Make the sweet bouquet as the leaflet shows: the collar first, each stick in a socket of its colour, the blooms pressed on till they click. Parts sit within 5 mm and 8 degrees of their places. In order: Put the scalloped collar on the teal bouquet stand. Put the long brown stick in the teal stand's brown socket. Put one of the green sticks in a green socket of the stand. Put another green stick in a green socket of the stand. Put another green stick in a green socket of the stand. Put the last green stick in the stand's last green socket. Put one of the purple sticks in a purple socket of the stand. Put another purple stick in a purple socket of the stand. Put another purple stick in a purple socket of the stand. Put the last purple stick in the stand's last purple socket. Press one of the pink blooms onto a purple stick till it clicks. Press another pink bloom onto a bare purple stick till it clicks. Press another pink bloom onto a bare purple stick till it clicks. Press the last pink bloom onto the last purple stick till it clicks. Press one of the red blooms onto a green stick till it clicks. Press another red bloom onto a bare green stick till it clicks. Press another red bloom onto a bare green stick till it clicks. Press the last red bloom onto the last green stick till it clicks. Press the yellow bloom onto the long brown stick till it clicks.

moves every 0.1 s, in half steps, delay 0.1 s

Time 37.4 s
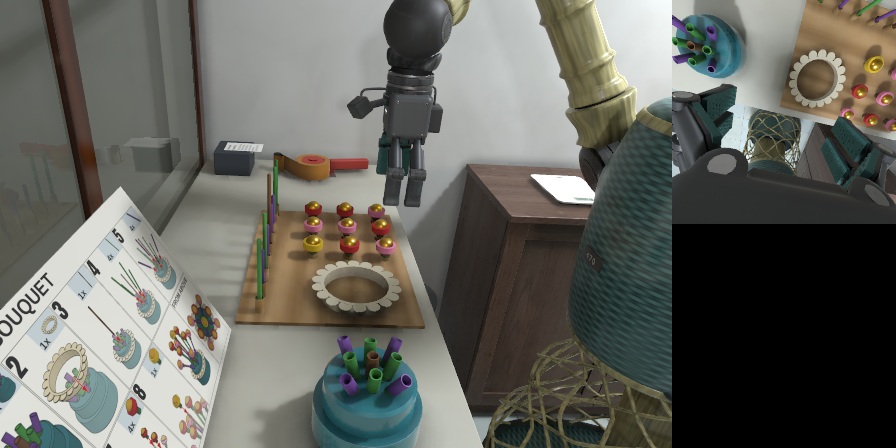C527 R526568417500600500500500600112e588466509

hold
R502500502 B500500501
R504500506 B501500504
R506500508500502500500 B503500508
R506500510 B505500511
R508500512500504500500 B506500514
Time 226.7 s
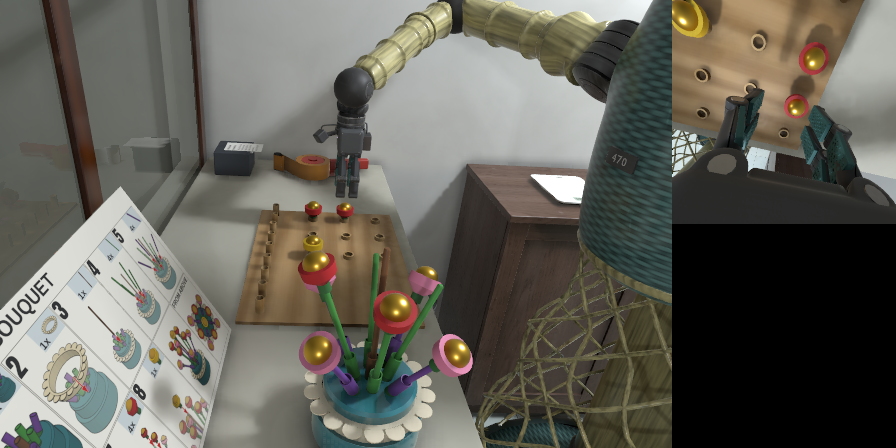C527 R512607513501600500496500600060e583512604

R501520508
R500512500
hold
hold
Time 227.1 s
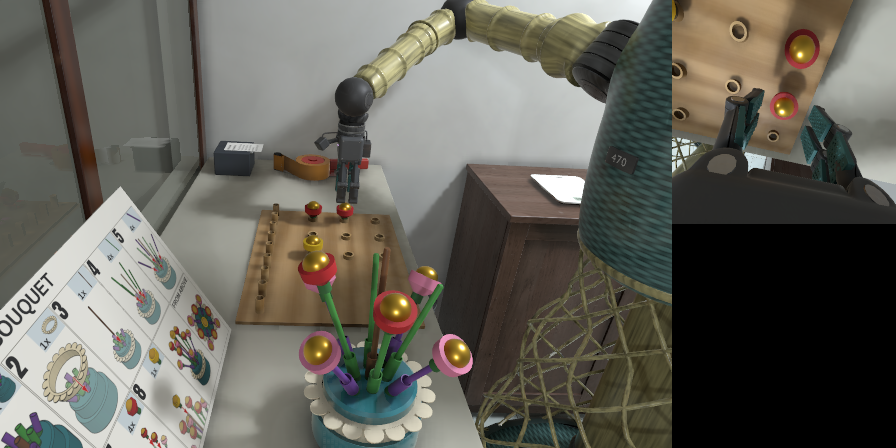C527 R512614519500600500496500600060e585514605

hold
hold
hold
hold
hold
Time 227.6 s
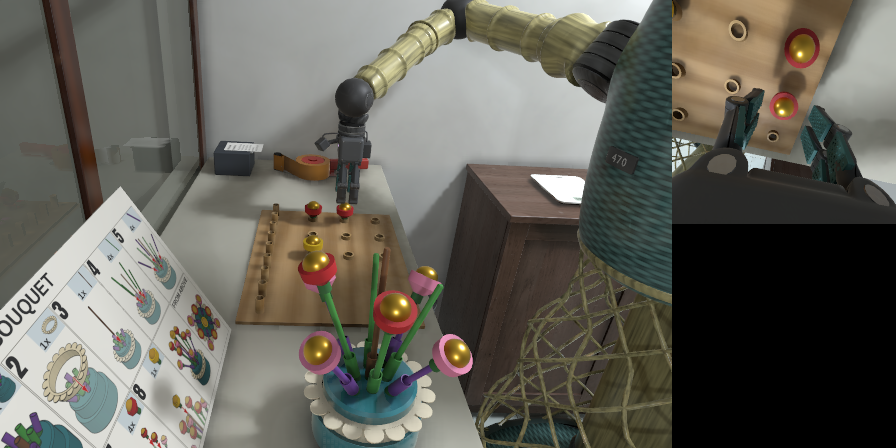C527 R512614519500600500496500600060e585514605

hold
R500498498
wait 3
R500512498
R498526500
R500538500e485504493
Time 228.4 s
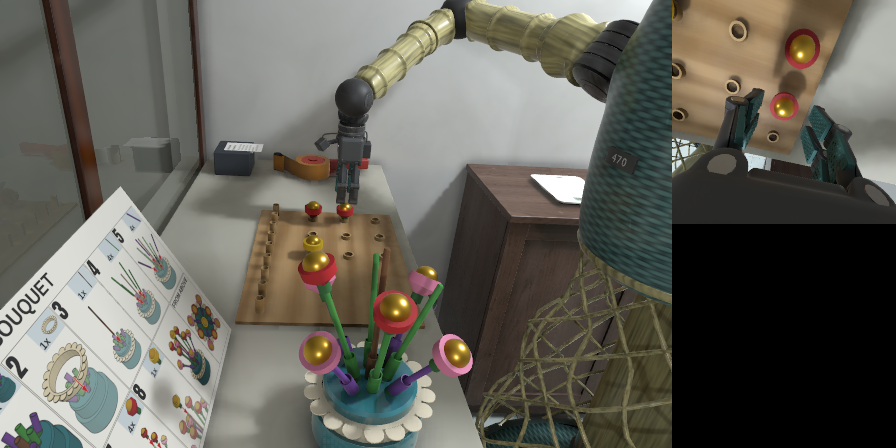C527 R512614519500600500496500600060e584514605

R500544498498500500500e485508493
R500540498
R500530500
R502514500500500500500
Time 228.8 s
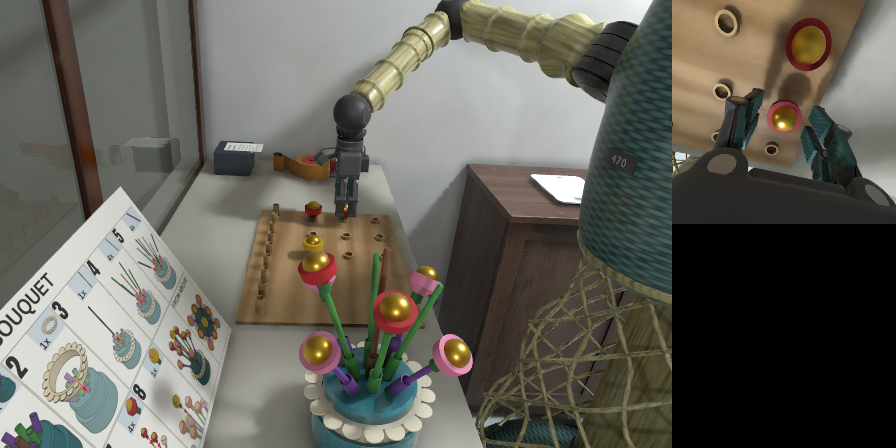C527 R512623519501600500496500600060e580514603

R502504498
hold
R500500498500500500470
hold
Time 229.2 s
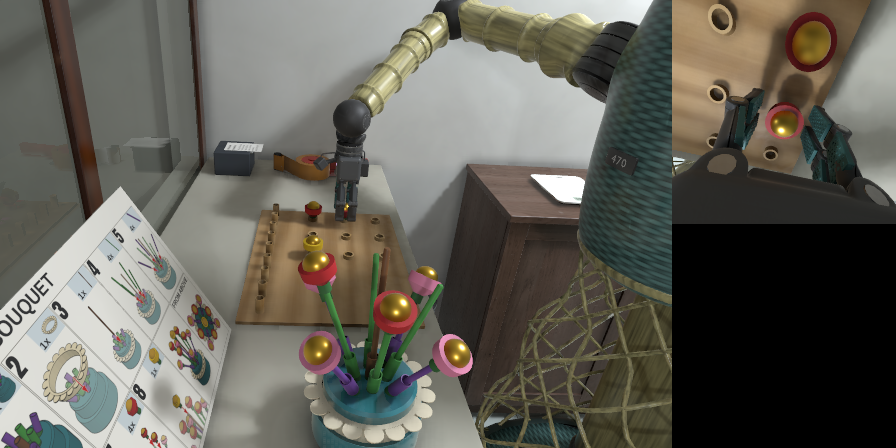C527 R512625519501600500496500600060e579514603

hold
R502498500
R500496500
R500480500
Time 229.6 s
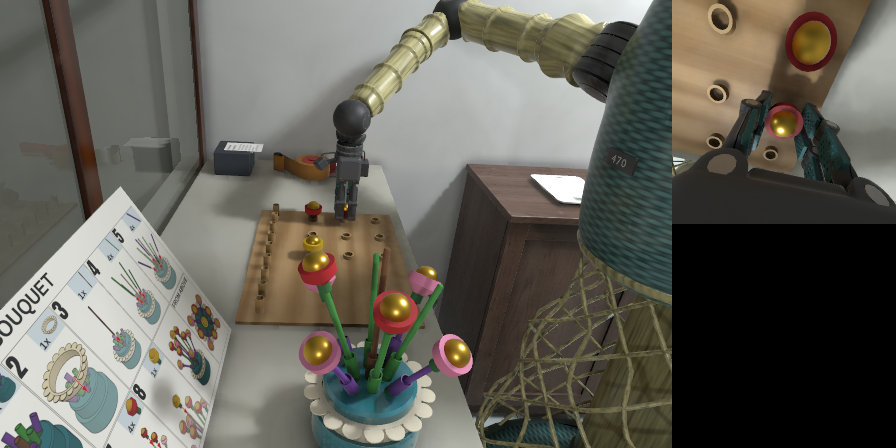C527 R512625519501600499496501600040e580514603

R501460496
R504442480
R505434462
R510434437
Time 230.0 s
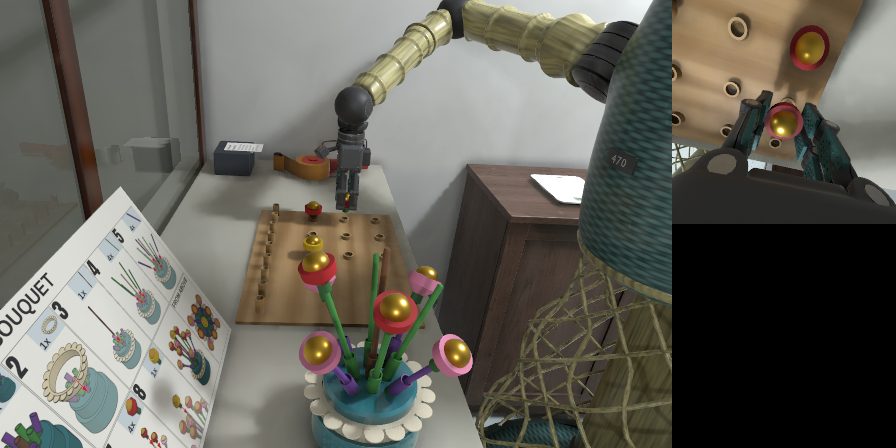C527 R513616517500600499496501600040e582514604

R513436417500500502500e458464474
R517438406499500504500e449458466
R519444406499500504500e443452459
R518448404499500504500e438448452
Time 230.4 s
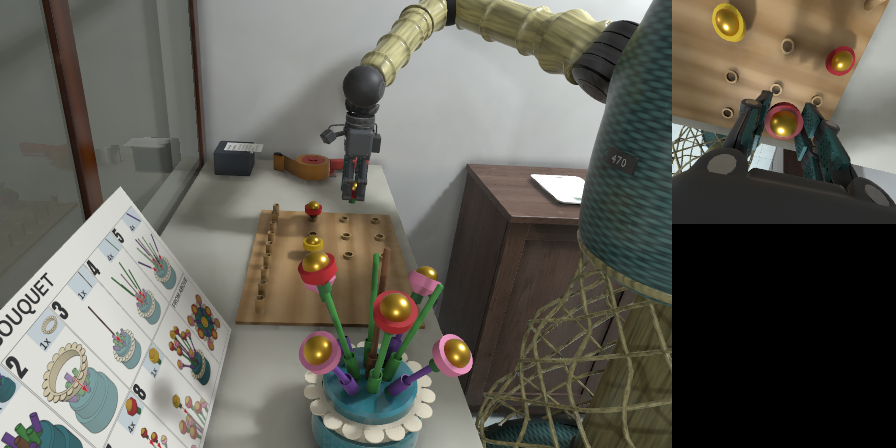C527 R516602499498600500496500600040e574505599

R518452400499500506500e437448446
R519454398499500506500e436450441
R519452398499500508500
R519454398497500508500
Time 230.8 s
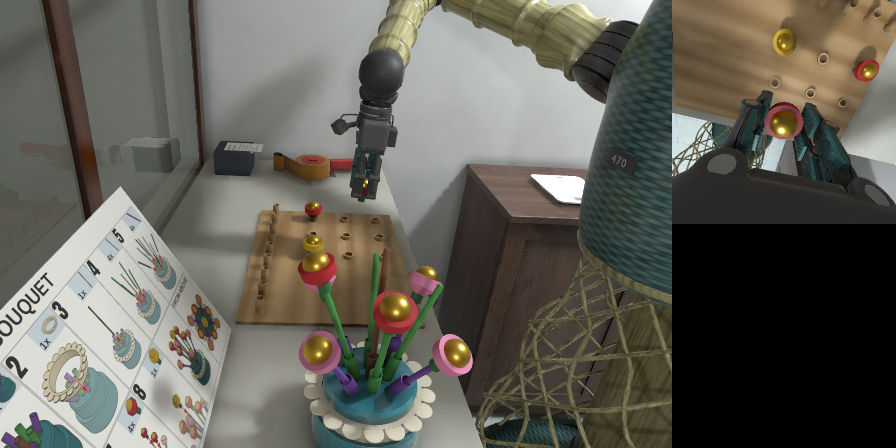C527 R520592478493600501497499600040e560494587

R521458396497498508500
R521458396499498508500e439446413
R519458396499500508500e442450408
R519460396499500508500e447450403
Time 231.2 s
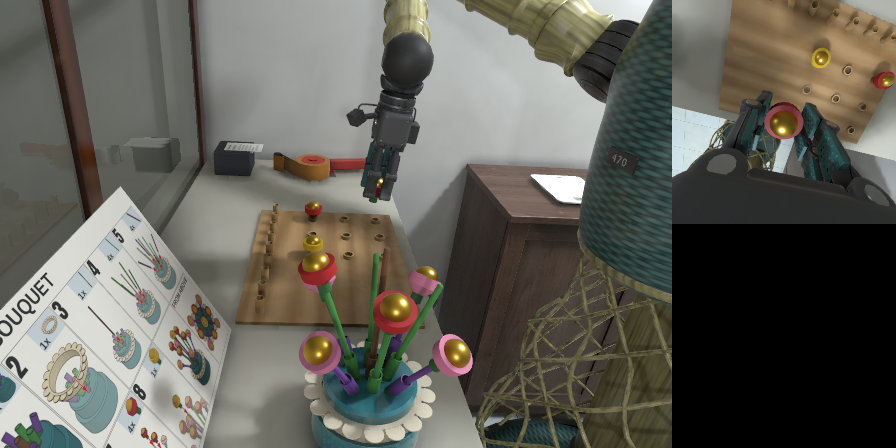C527 R524583456487599500496499600040e546481569

R519462396498500510500e452450398
R520462394498500510500e456452394
R520462394496500509500e463452392
R520464394497500508500e469456391
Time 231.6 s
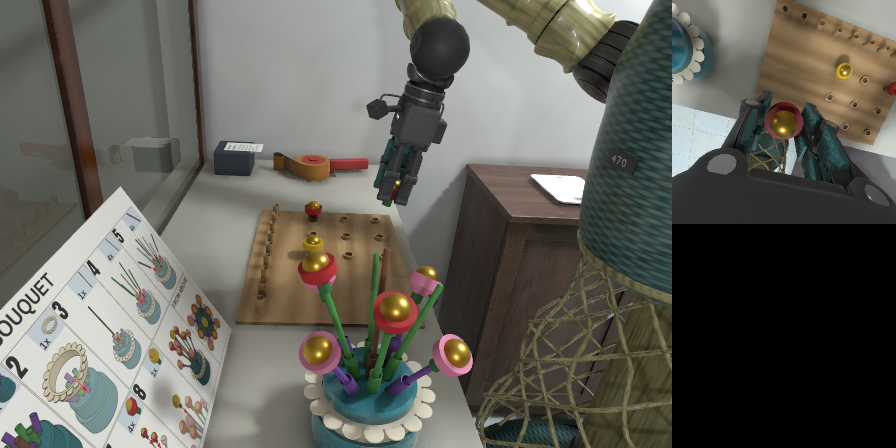C527 R528574434480598500497499600040e535469546

R520464394499500508500e474458387
R520464394499500508500e480462387
R518464393499498508500e486464388
R518466393499498508500e492468391
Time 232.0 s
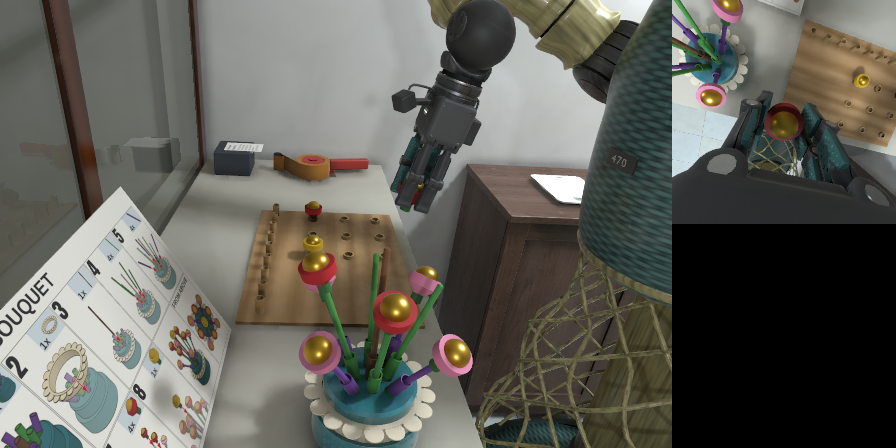C527 R532568414475597500497499600040e529460521

R518468393499500506500e496472391
R518470393499500506500e499476394
R517472395e503480397
R517474395497500504500e506486399
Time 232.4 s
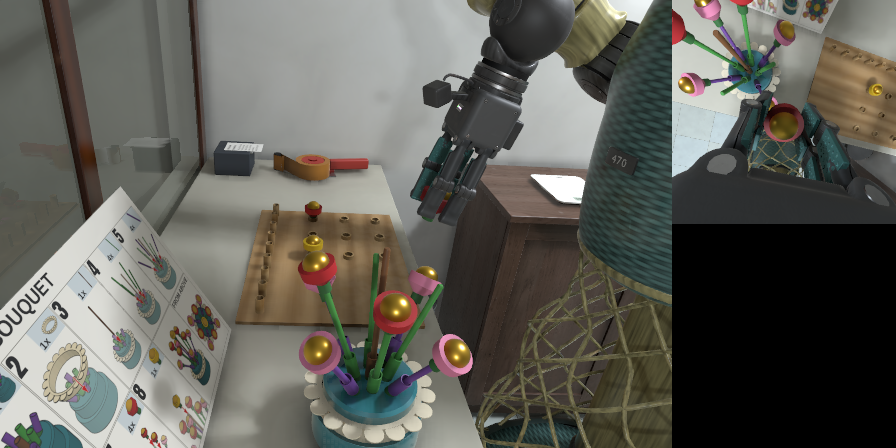C527 R536560388470595500496499600040e528453496

R515476397497500504500e508490404
R510486412e505500420
R504496434e503504440
R499510463e498508465
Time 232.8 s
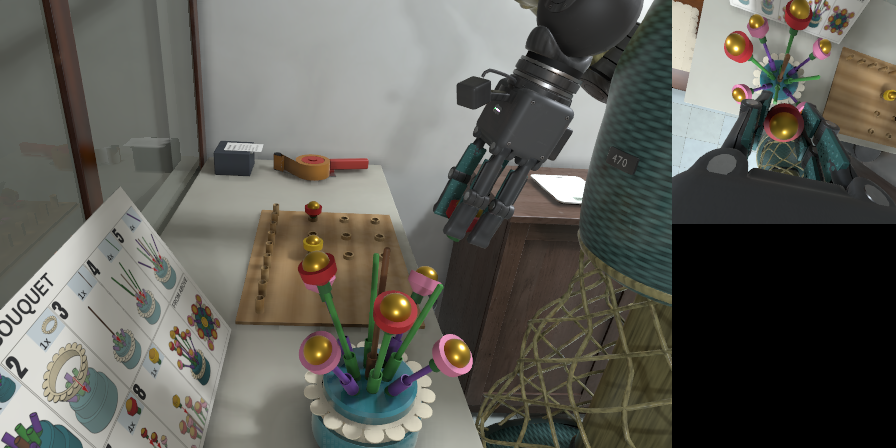C527 R539556368468595500497499600040e530451476

R494518489e495510485
R494518501e494510497
R496512501e496508499
R498506500
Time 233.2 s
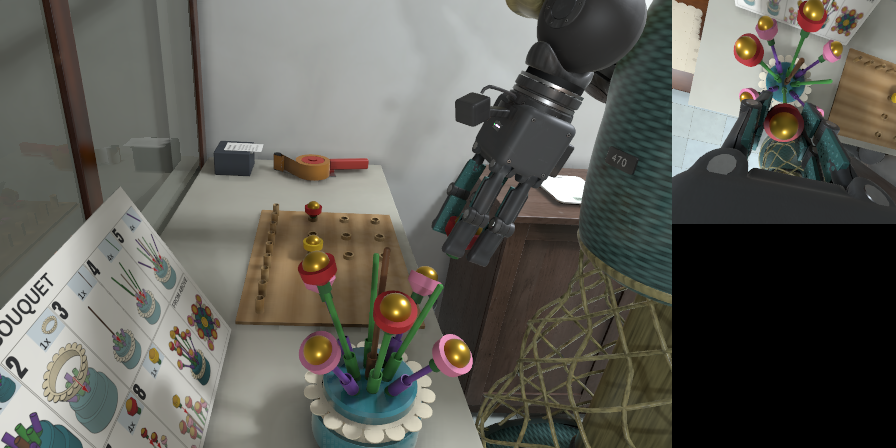C527 R538559365468595499497500600040e529453471

hold
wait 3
R500500500
R500502502
hold
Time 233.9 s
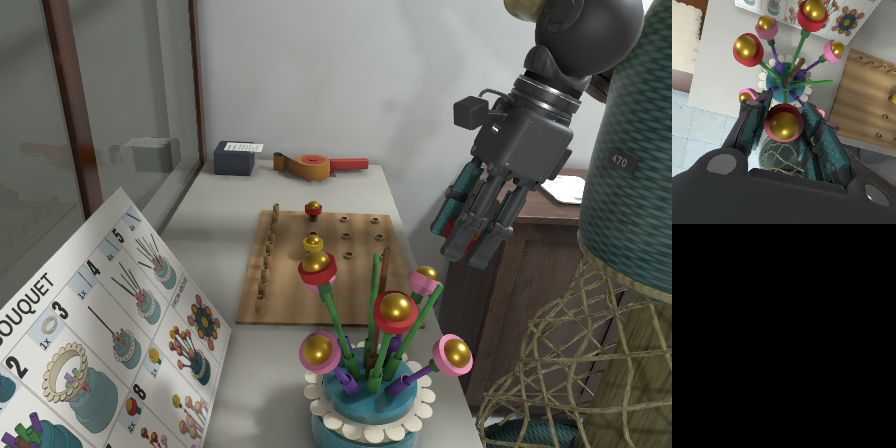C527 R538560365468595499496500600040e529454470

hold
hold
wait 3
R504512503
R505526505500500502500
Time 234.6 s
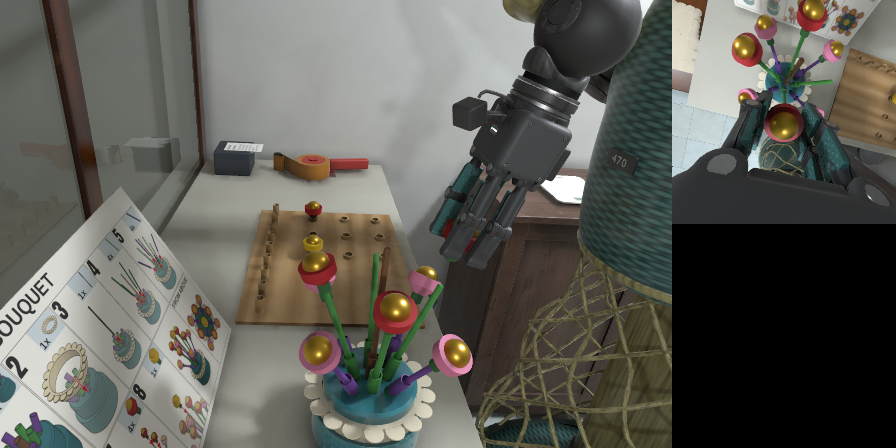C527 R538560365468595499497500600040e529454471

R505534505
R501532504e489516494
R498526502
R496522501
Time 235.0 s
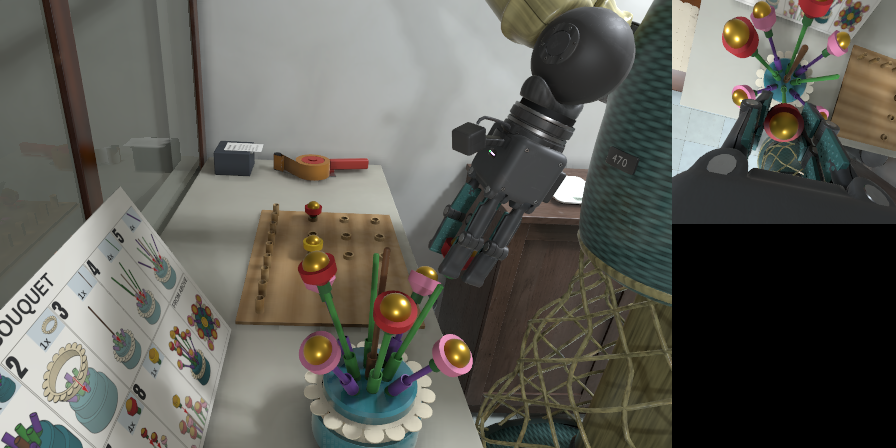C527 R538567366467595499497500600040e527455469

R496514499
R496508499
R496508499
R498508500
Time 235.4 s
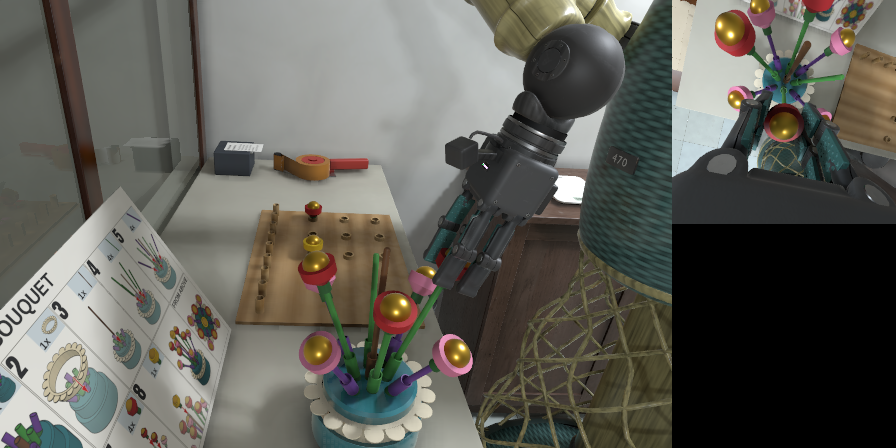C527 R537570366467594499497500600040e526457468

hold
R500502500
R500500500
hold
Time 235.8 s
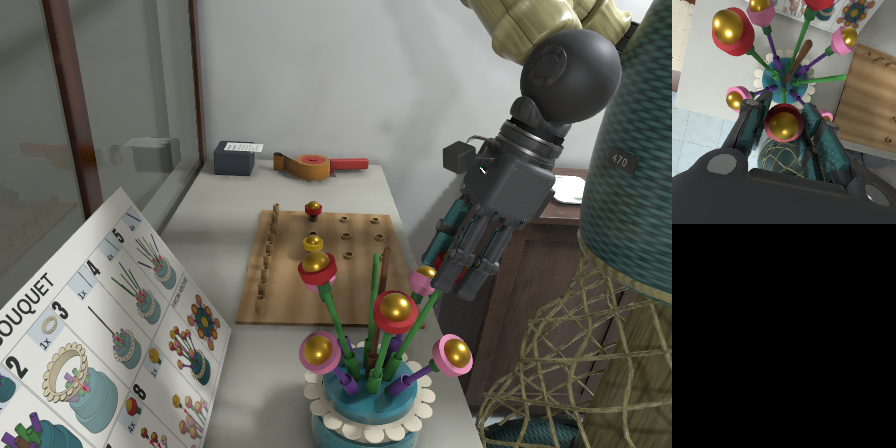C527 R537571366467595499497500600040e526458467

R500500500
R498508500
R494516499e492514501
R494518499
R494516501
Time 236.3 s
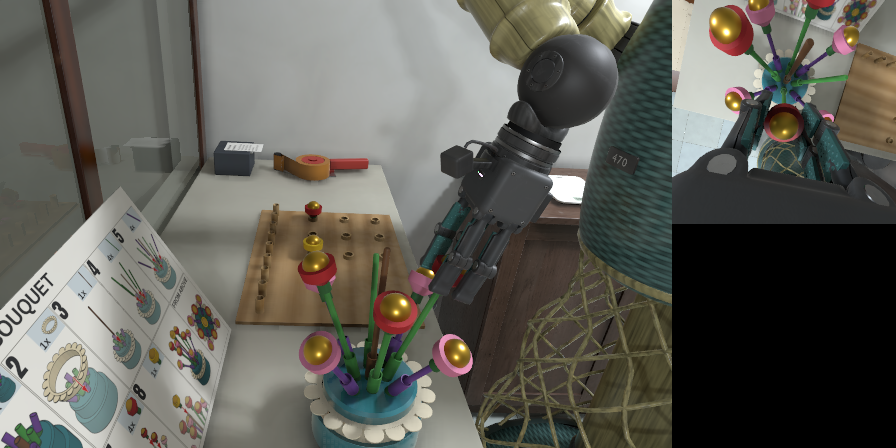C527 R536573366467595499497500600040e525459467

R494518501
R492522501
hold
hold
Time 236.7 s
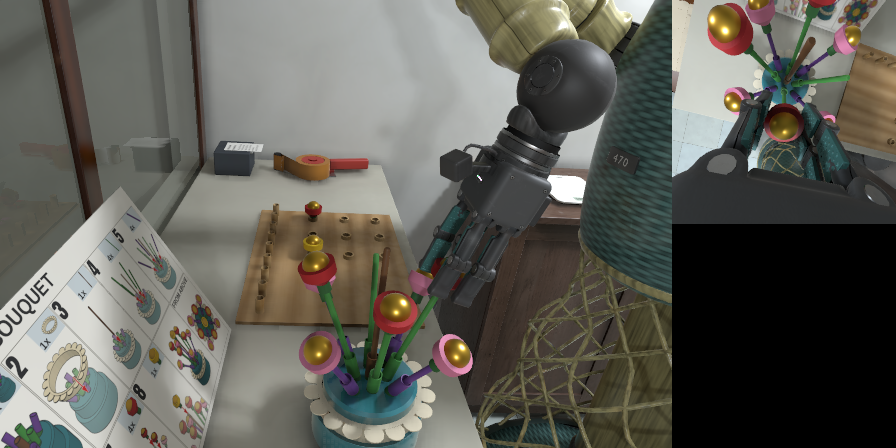C527 R536573366467594499496500600040e525460467

hold
hold
R496510501
R498502502500500500520
hold
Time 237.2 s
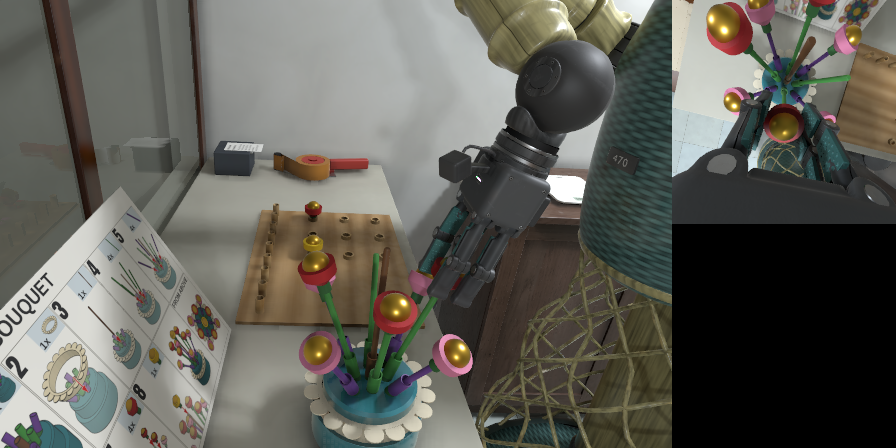C527 R536573366467594498496500600040e525460467

R500498500
hold
R502496498
R506482499e501494506
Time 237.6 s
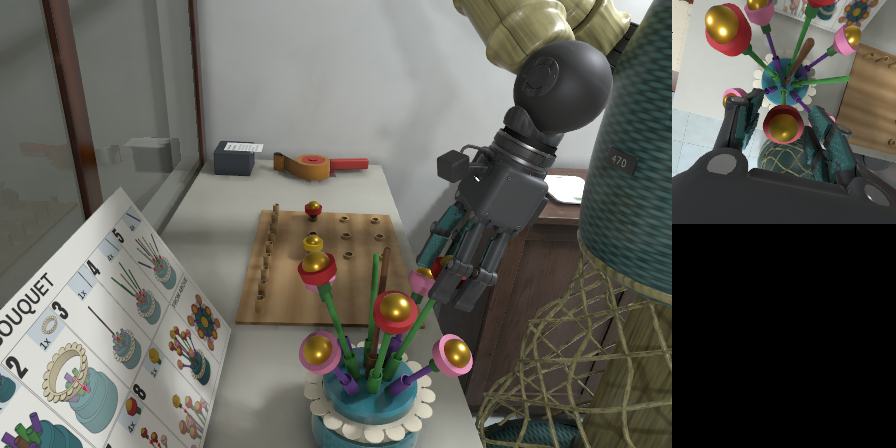C527 R536573366467594498496501600060e526459467

R512462500e508484512
R517446505e515472517
R521444510e516470523
R510458534e510476545
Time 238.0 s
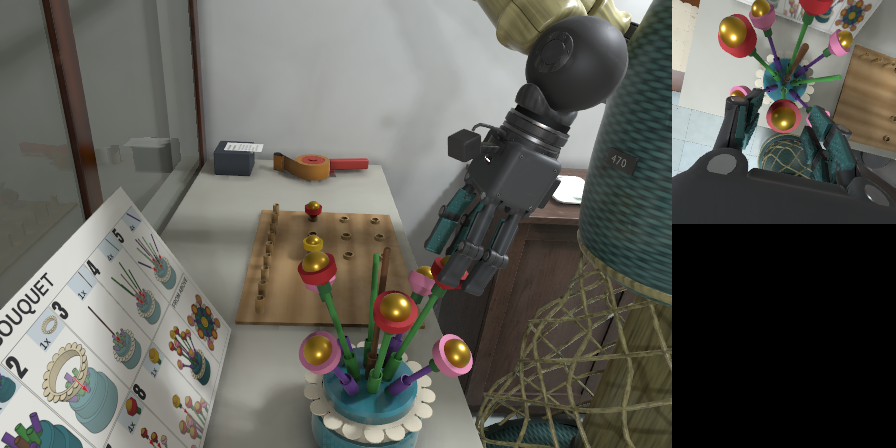C527 R538568366467594498496501600060e527456469

R497478562500500498500e502486567
R480494588501500496500e497496593
R473506603e495506607
R472516607501500496500e495516613
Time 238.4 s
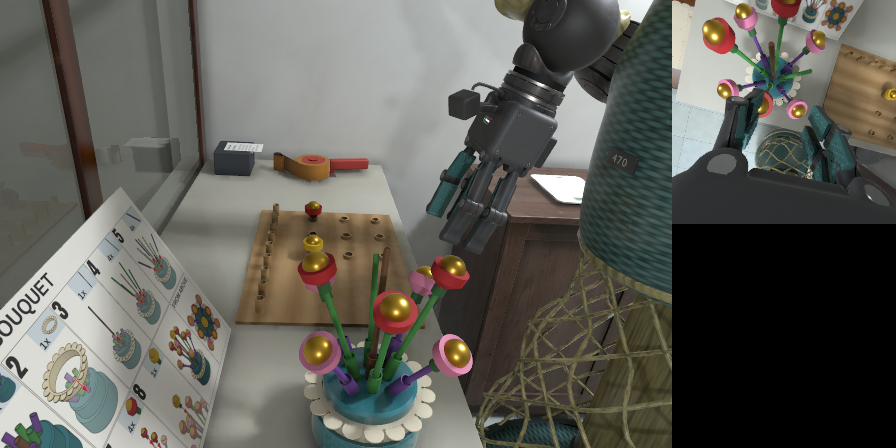C527 R538560379468595498496501600060e528452484

R470522606501500494500e497520613
R469526604501500494500e502526612
R469528604503500492500e506530613
R469528604503500492500e510536612
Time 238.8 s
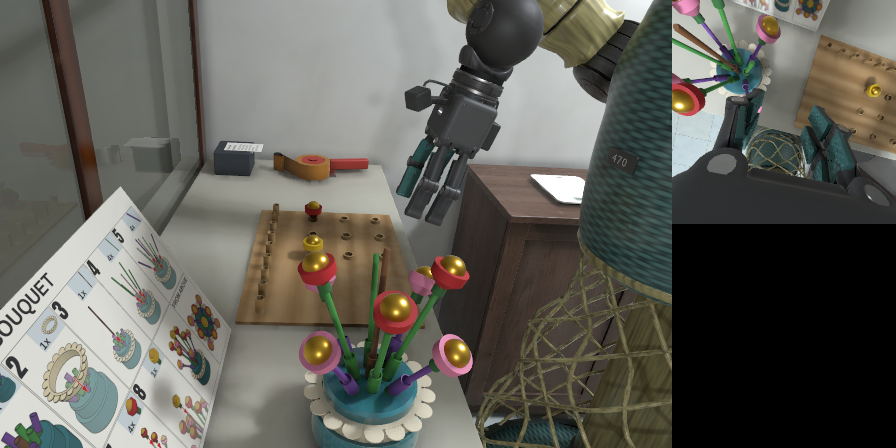C527 R532564399471596498496501600060e528456509

R465528601501502492500e516534613
R467530602501502492500e520540610
R467532602501500492500e525546606
R465534601501500492500e531544605
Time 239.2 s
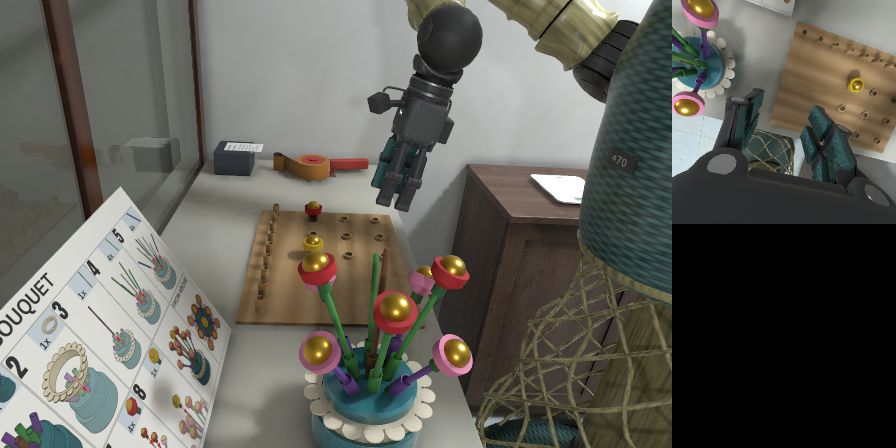C527 R524571424478597498496501600060e531465534

R465534601502500490500e536544600
R467534600504500491500e538546594
R465536599503500492500e541548589
R463536599501502492500e546548584
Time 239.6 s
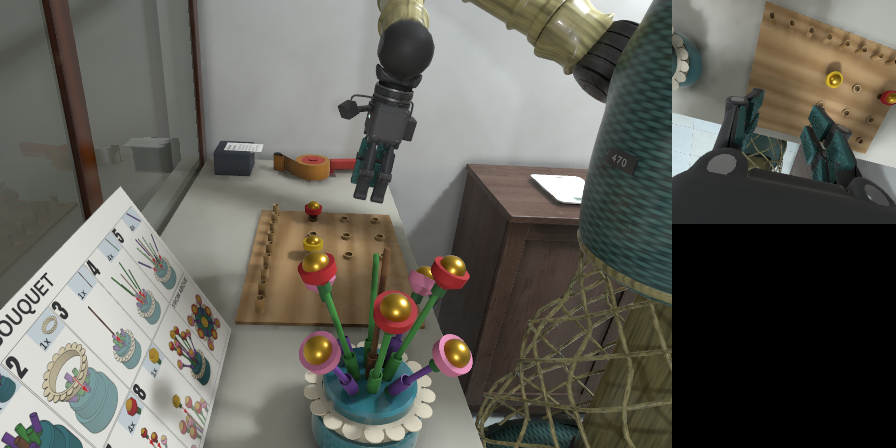C527 R517579447485599499496501600060e539475557

R465536599501502492500e547546576
R465538599503500492500e546546571
R465538599503500492500e547544566
R466540597501500492500e546542557
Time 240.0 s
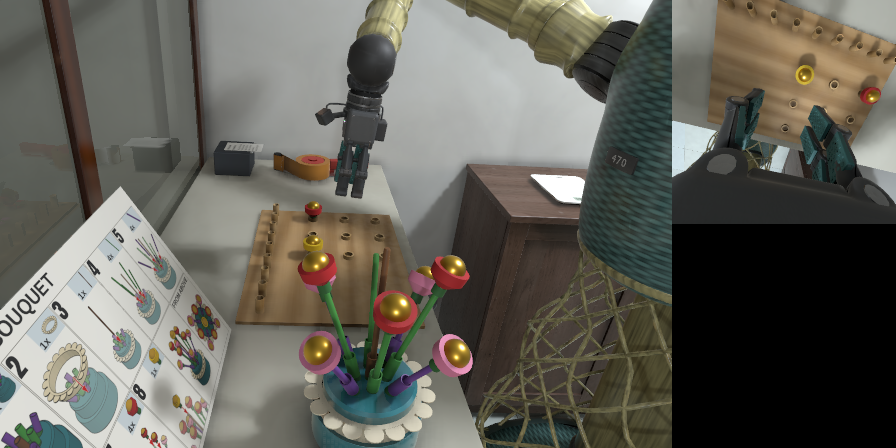C527 R510587468491600499496501600060e549486575

R464538597501500492500e545542553
R466540597503500494500e542540546
R466542597503500496500e541538542
R466542595503500496500e538538537
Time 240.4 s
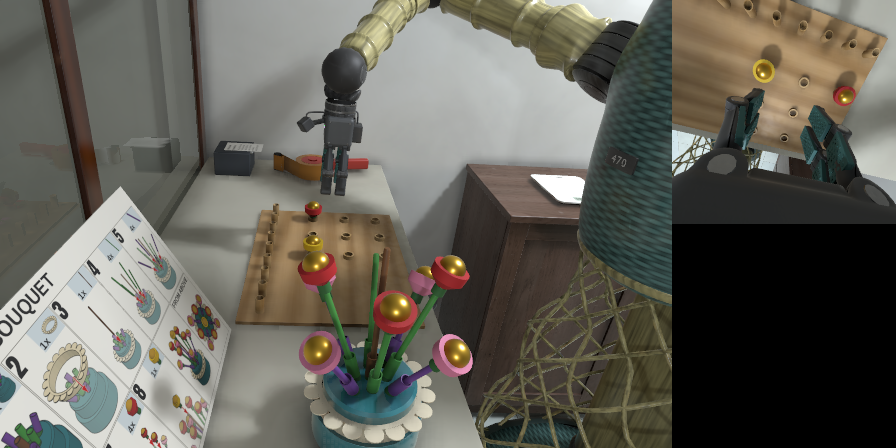C527 R502596490497600499496501600060e560496588

R466544595503502496500e533536530
R468546588e530532526
R472544576502500500500
R482538552
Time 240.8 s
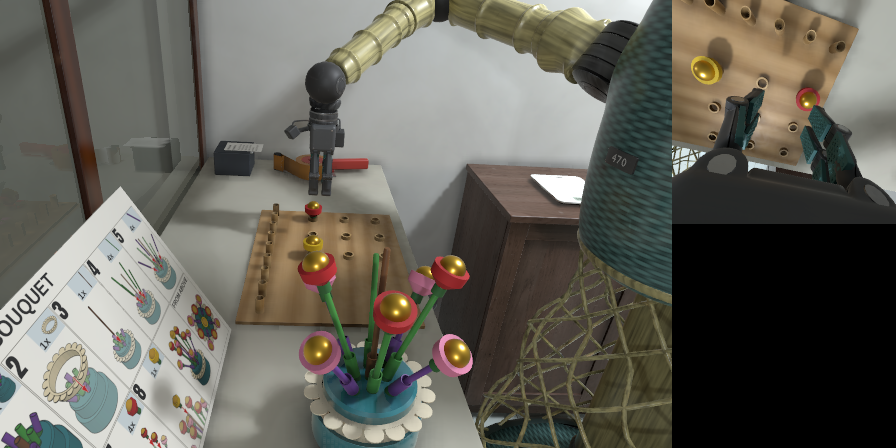C527 R496604508500600500497500600060e568504595

R489528526502500500500
R495520507
R498512500
hold
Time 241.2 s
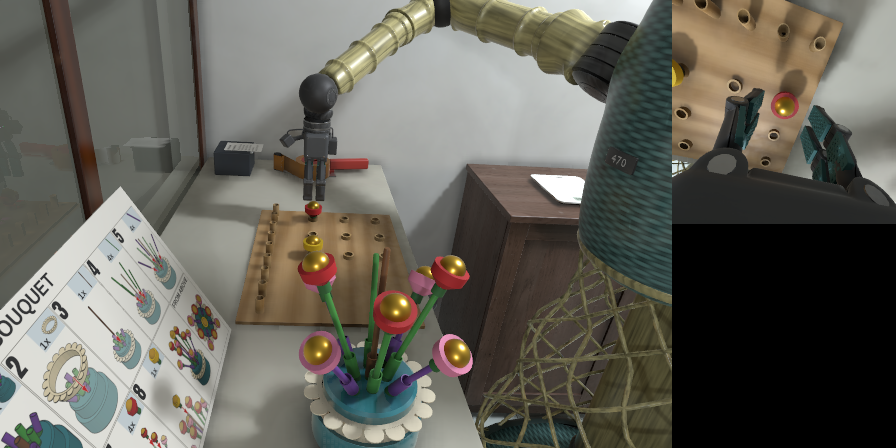C527 R492613518500600500496500600060e569506596

R502500500
hold
hold
hold
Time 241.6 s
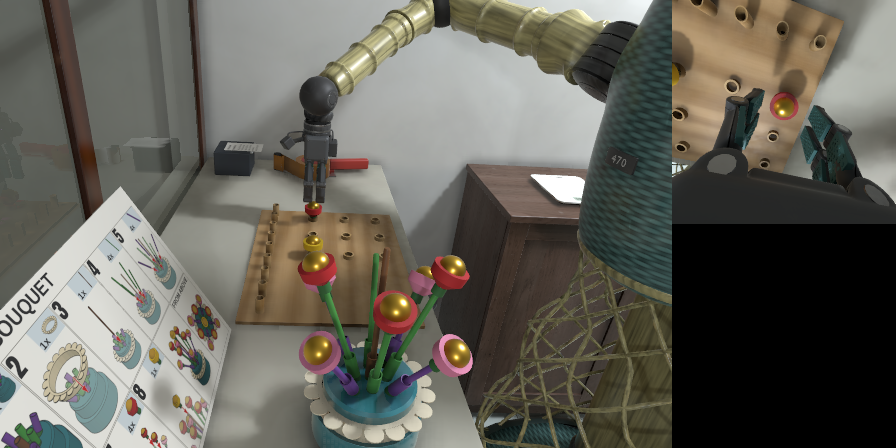C527 R492614518500600500496500600060e569506596

hold
R501498496
hold
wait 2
R500510500
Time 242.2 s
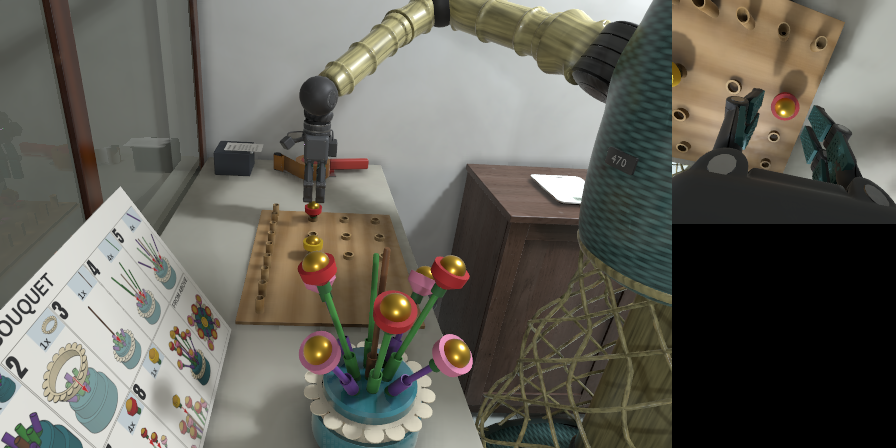C527 R492614518500600500496500600060e569506596

R500524500498500500500
R498538500
R500544500
R502542498e487512494
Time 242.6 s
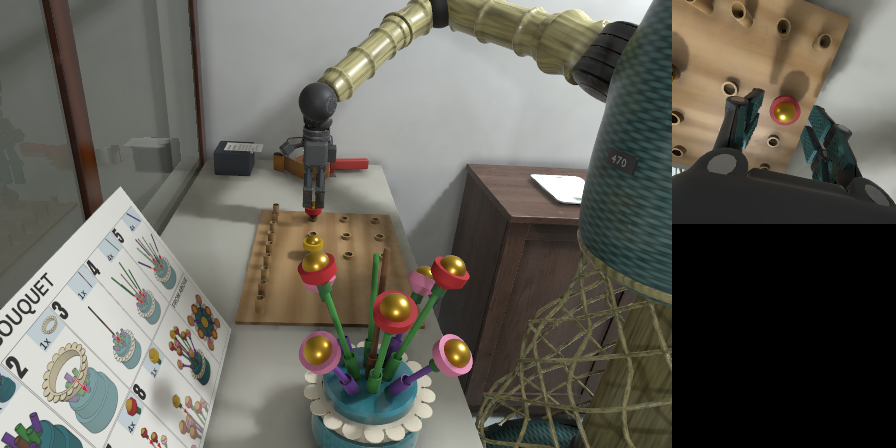C527 R492618518500600500496500600060e567507595

R502530498500500500500e491512496
R500514500
hold
hold
